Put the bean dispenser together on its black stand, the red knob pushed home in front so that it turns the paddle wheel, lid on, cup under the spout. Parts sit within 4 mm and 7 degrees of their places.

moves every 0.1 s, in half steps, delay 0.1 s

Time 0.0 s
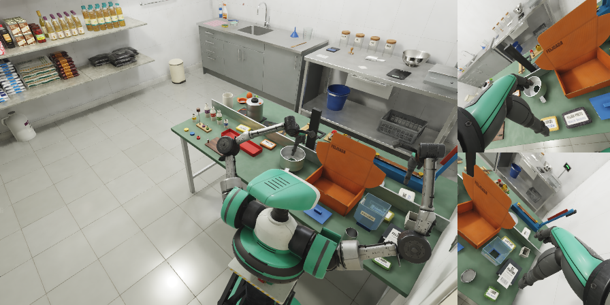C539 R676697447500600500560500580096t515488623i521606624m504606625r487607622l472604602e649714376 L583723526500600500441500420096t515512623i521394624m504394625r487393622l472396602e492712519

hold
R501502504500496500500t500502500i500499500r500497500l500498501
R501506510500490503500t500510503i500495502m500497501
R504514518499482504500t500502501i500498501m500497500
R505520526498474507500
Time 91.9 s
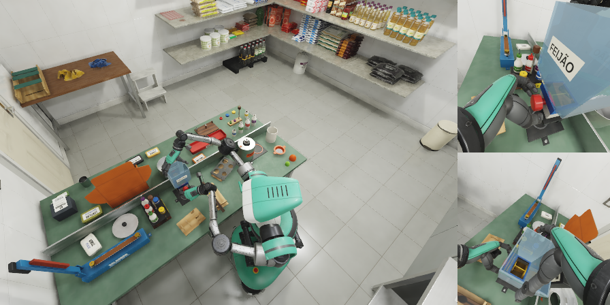C550 R420764435514597481424498435096t516471613i521621614m504620616r487621612l472617592e496764483 L429806424455567559578497563048t513485624i525422625m507421625r490457559l478460553e491781330

Li499501500r500500504
R500500500 Lt501499500r500499503l500501504
Lr500500502l500500502
hold
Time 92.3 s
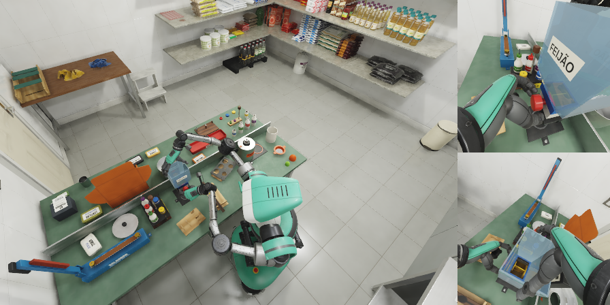C550 R420764435514597481424498435096t515472614i521621615m504621616r487621612l472617593e496764483 L429806424455567559578497563048t515485624i524422625m507422625r490459565l479461559e491781330

R500496500 L501496498r500501501
R500480500 L509486489e499482486
R501460498 L518474476e499464470
R502446494 L524464463e500464457
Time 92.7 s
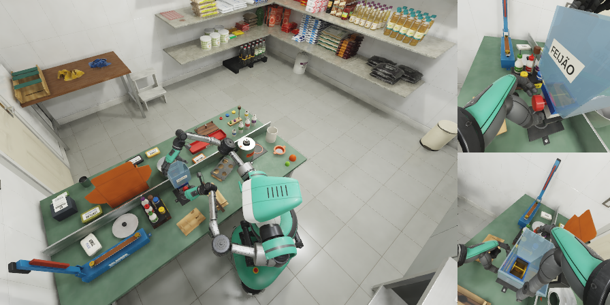C550 R420761435514597481424498435096t515472614i521621615m504621616r487621612l472617593e496763482 L430804423455567559578497563047t515484624i524422625m507422625r490460566l479461560e491780329

R503440487502498501500 L528458453498500499500e502456454
R503446457502490501500 L528454437495498496500e507450440
R502454428500482500500 L527452420494498495500e511454430
R502460409501478498500 L529450409492498493500e513468424
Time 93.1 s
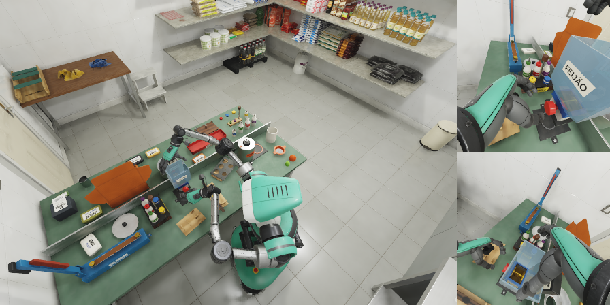C550 R421749429514597482427498431096t515472614i521621615m504621616r487621612l472617593e492757476 L436795411455569557577497564047t515484624i524422625m507422625r490460566l479461560e491771319

R503464410500480500500 L529450406491496492500e516474427
R502472430500484500500 L530450407491496492500e520476428
R503480457500490500500 L530448410490498494500e526474427
R503488479500494500500 L530448410491498495500
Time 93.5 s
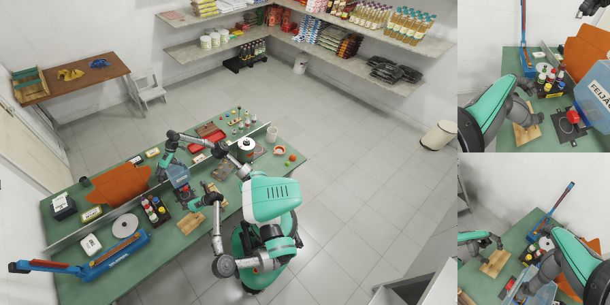C550 R421743413517597485437499422096t515472614i521621615m504621616r487621612l472617593e486750464 L442785391458574552575497566047t515484624i524422625m507422625r490460566l479461560e495764303

L529450409492496493500
L528452410491496492500
L525454419492498493500e536484444
L520466438494498495500
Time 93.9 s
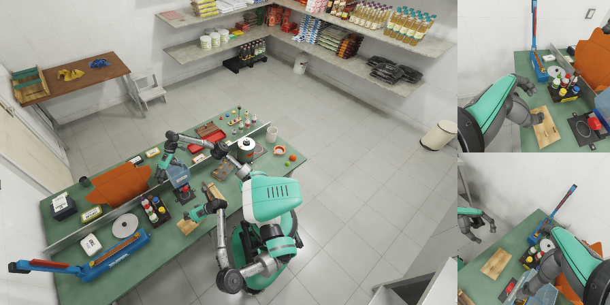C550 R421742411518597485439499421096t515472614i521621615m504621616r487621612l472617593e486749462 L448775372460578547574498567047t515484624i524422625m507422625r490460566l479461560e501761288

L513478458495498496500
L507488480
hold
hold
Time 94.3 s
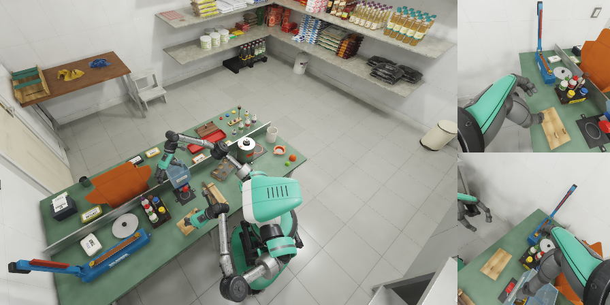C550 R421742411517597485439499421096t515472614i521621615m504621616r487621612l472617593e485749462 L451771364461580545573498568047t515484624i524422625m507422625r490460566l479461560e506759282

R500500500
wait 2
B499500501
B496501503
B491503507
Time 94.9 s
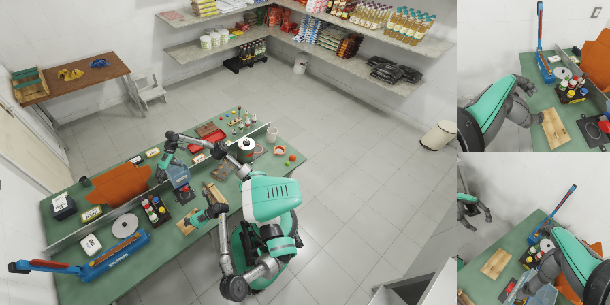C550 R421742411518597485439499421096t515472614i521621615m504621616r487621612l472617593e485749462 L451771364461580545573498568047t515484624i524422625m507422625r490460566l479461560e506759282

B486505510
B482507514
B477508518
B472509522
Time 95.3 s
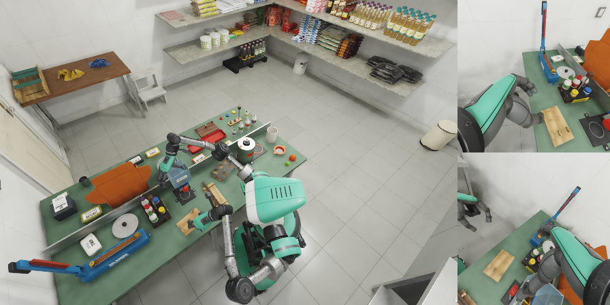C550 R426742406518597485441499419096t515472614i521621615m504621616r487621612l472617593e489749459 L456771360460580544571498570047t515484624i524422625m507422625r490460566l479461560e514759279

B468510525
B464512528
B460513531
B456514535
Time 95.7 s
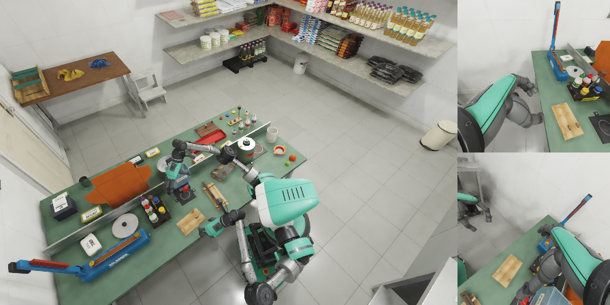C550 R438742394519597487447499415096t515472614i521621615m504621616r487621612l472617593e497749451 L472771351457580541566498575047t515484624i524422625m507422625r490460566l479461560e535759274

B452515538
B448516540
B445517542
B442518545
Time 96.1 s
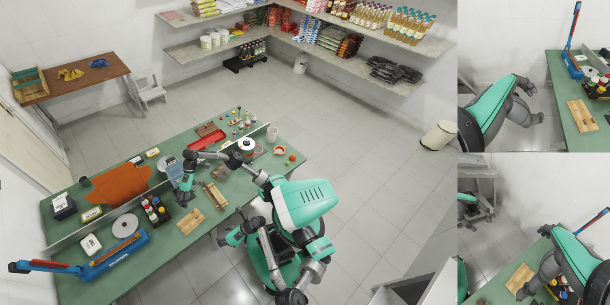C550 R458742378520597489457499410096t515472614i521621615m504621616r487621612l472617593e510749441 L497771339452580536557498582047t515484624i524422625m507422625r490460566l479461560e568759270

B439519548
B437519550
B435519551
B433520552
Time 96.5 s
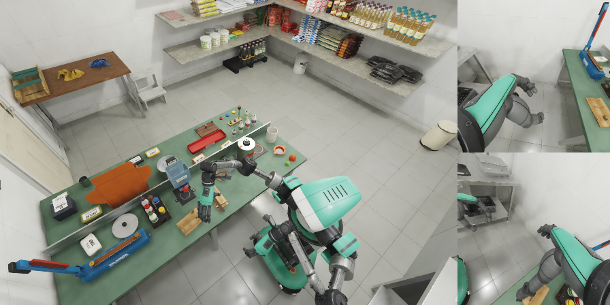C550 R486742361522597492470499405096t515472614i521621615m504621616r487621612l472617593e529749431 L530771327448580529545498589047t515484624i524422625m507422625r490460566l479461560e610759269

B430521554
B429521555
B428521556
B428522556
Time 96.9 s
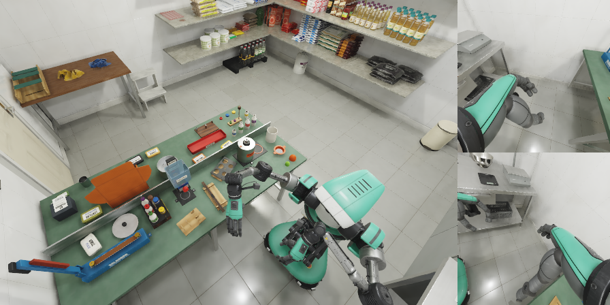C550 R521742346523597496485499401096t515472614i521621615m504621616r487621612l472617593e552749422 L569771320444580520530498595047t515484624i524422625m507422625r490460566l479461560e658759275

B427522557
B427522557
B427522557
B427522556
